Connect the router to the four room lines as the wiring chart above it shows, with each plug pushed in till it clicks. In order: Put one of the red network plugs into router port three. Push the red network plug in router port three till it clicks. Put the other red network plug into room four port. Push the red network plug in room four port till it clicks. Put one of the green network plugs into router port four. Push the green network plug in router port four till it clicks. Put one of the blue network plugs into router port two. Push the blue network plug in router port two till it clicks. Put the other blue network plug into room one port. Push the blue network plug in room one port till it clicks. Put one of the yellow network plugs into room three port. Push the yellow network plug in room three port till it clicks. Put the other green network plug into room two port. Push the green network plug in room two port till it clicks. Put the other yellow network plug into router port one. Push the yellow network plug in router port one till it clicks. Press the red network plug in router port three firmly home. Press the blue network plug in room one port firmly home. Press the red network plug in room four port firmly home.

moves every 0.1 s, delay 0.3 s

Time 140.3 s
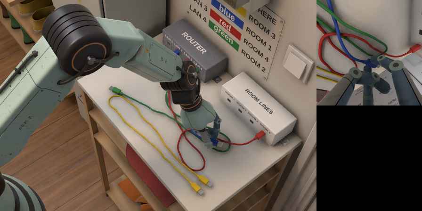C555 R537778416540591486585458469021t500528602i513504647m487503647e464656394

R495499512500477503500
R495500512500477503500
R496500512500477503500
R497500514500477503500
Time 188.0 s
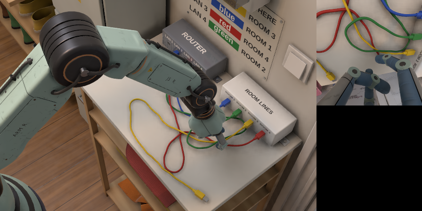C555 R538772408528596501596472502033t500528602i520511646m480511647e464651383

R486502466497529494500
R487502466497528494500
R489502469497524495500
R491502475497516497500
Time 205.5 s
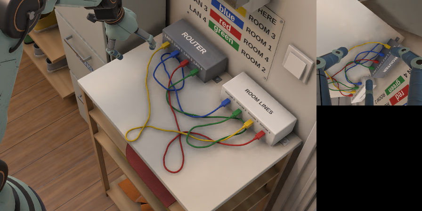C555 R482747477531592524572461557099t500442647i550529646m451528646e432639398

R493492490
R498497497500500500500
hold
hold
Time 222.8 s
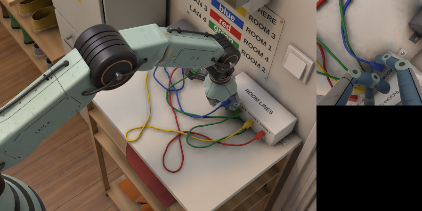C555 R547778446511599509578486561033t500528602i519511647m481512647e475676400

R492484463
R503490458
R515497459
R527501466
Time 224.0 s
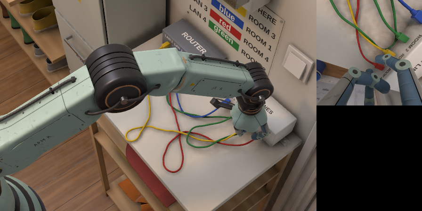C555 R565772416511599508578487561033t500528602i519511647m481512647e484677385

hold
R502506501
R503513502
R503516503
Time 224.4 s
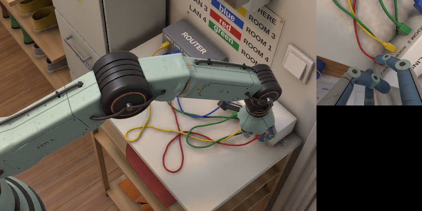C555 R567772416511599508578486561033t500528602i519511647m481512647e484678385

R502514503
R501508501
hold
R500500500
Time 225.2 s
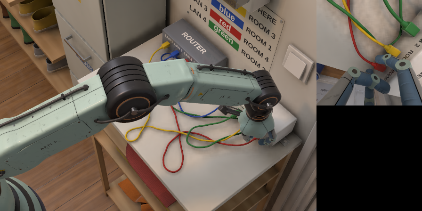C555 R568778417511599508578486561033t500528602i519511647m481512647e486683386

Ri492495499m508495499
hold
Ri495497499
Ri496498499m504498499
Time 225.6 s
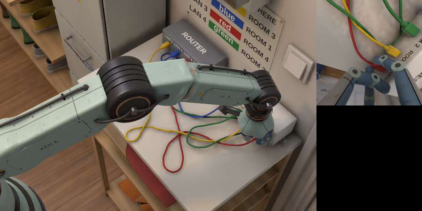C555 R568779417511599508578486561023t500528602i513508648m487508648e486683386

R500500500i494497498m506497498
Rt500500499i492496496m508496496
Rt500500498i490495495m509495495
Ri489495494m510495494
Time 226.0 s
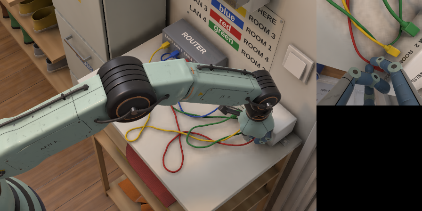C555 R568778417511599508578486561017t500528603i509505648m491505648e486683386

Ri488495493m511496493
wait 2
R500500500
R501500501
R502500501
R502499501
R503499502
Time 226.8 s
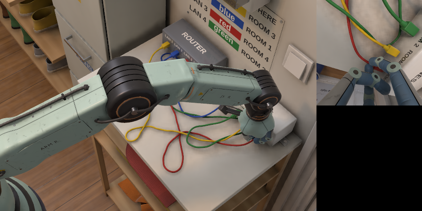C555 R569779417511599508578486561014t500528601i508503647m492503646e486684386

R505499504
R506500505
R506500505
R505500504t500500501i499509502m502509502
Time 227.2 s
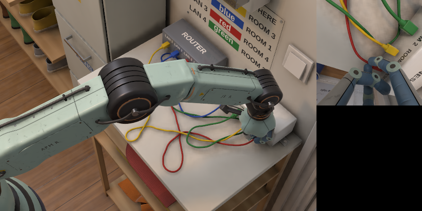C555 R569778417511599508578486561014t500528600i508501646m492501646e486685386

R504500504i499515503m502514504
R504500503t500500502i503517505m501515505
Rt500500501i505518506m499516505
Rt500500498i507519506m497517505
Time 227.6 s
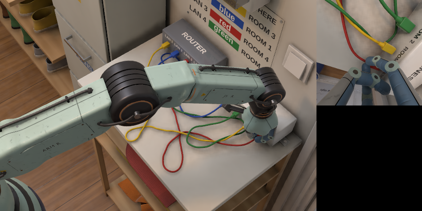C555 R571778419511599508578487561014t500528601i507496645m492496644e487688387

Ri507520505m494519505
hold
R504502505
R504503505
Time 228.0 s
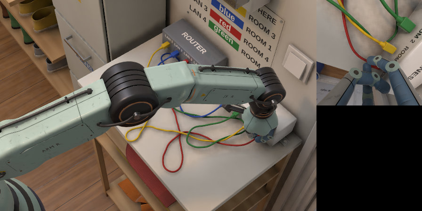C555 R571778418510599508578487561014t500528602i509499646m493499646e487688387

R505503505
R507503506
hold
hold
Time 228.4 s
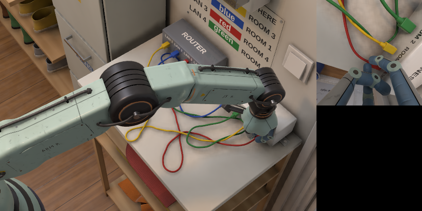C555 R571778418510599508578487561015t500528600i511502647m492500646e487687387

R501502502
R496502498
R497502498
R499502500i488487494m503502499
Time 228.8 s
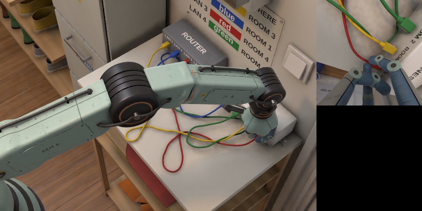C555 R570778418511599508578487561017t500528600i512503648m492501647e487687386

Ri490486495m506498496
Ri489484493m508496494
Rt500500501i499497498m495504499
Ri506508501m494505499
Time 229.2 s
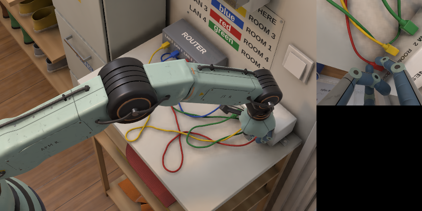C555 R569778417511599508578486561022t500528600i513511650m490505648e486684386

Rt500500502i506513502m494507500
Rt500500502i509514503m491509502
Ri511515503m488512504
Rt500500498i505503502m489509504
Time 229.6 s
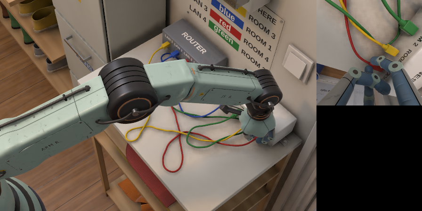C555 R569779417511599508578486561024t500528601i513509648m487507645e486684386

Ri500495499m497500501
Ri498492497m503495499
Ri499494498m505495498
Ri500497497
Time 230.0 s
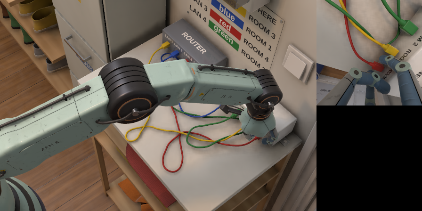C555 R569779418511599508578486561042t500528601i521520651m476517649e486684386

Rt500500501
Rm501499499
Rt500500502
R499499499t500500502
R495490496502500498500
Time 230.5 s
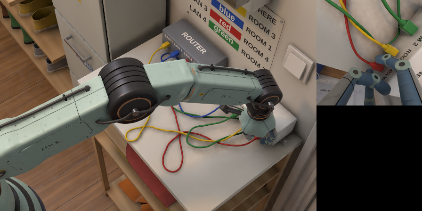C555 R569779417511599508578486561033t500528601i519511646m480512647e486684386

R491479492504500495500
R486470489506500493500
R484468488506500493500
R490478491504500495500
hold
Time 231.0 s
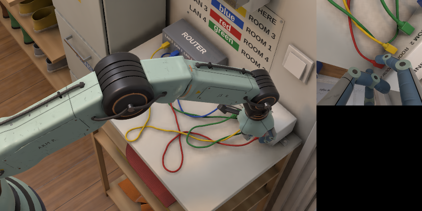C555 R568774416515598511577482561033t500528602i519512646m481511647e483677384

R500501500
hold
R497498499t500488520i499499500m501499500
R486489495501500499500t500455540i509505500m491505500
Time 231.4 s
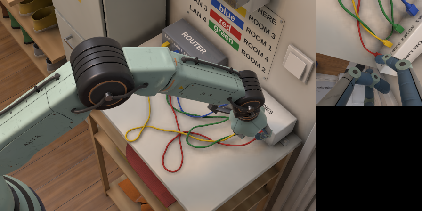C555 R563765413522596517575472559033t500528603i519511646m481511647e477664380

R474479490502500497500t500435538i520511500m480511500
R466473487503500497500t500435523i529516500m471517500
R464473487503500497500t500455508i524514500m476514500
R465474487503500497500t500475501
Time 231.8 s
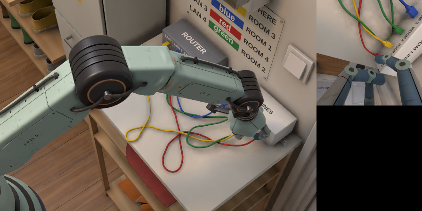C555 R561764412522596518575471559025t500514624i520512646m480512647e475661379

R466474487503500496500
R467475488503500497500t500495499
R470478489502499498500
R474481490502499498500
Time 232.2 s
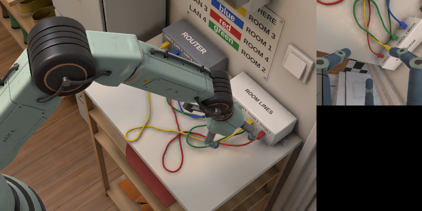C555 R546752406528593522573464558094t500447647i548528647m452528647e460645374

R480485492
R489492496
R497497499500500500500
hold
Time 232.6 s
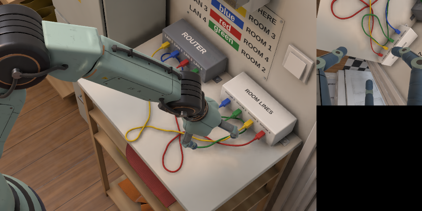C555 R533742402533591526571458557100t500442646i550529647m450529647e445634369

hold
hold
hold
hold
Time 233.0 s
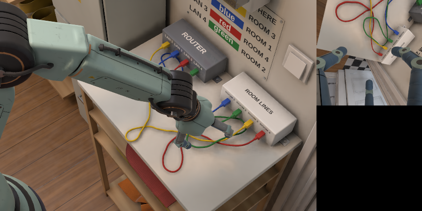C555 R531740401533591526571458556100t500442646i550529647m450529647e441633368

hold
hold
hold
hold
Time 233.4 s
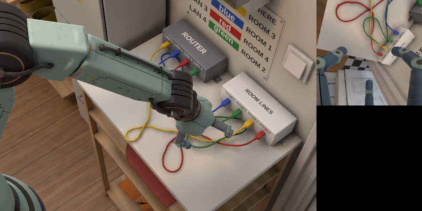C555 R530740401533591526571458556100t500442646i550529647m450529647e441633368

hold
hold
hold
hold
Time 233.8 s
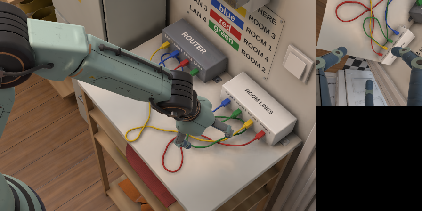C555 R530740401533591526571458556100t500442646i550529647m450529647e441633368

done
